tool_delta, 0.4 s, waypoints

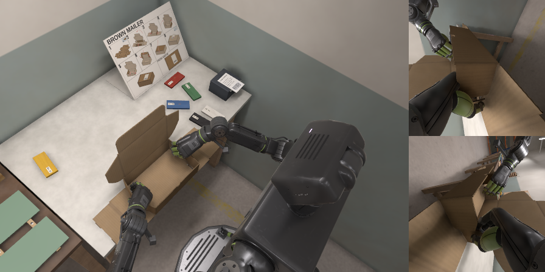R 21 1035 602, -47 80 37, -61 1 -79, 0, tips 16 39 123, 22 51 124, 3 51 125, -12 51 121, -27 49 109. L -135 1062 402, -54 74 40, -61 -2 -80, 18, tips 15 -31 124, 20 -67 126, 4 -61 126, -12 -62 122, -28 -64 109. Base. Camera 1883, 11 83 55, 99 -13 0

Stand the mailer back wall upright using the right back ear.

R499499503500500500500t503527486i497485493m501490494r500497499l499501500 L505500506499500501485t500493500i501512499m500509500r500509500l500509500 B500500500
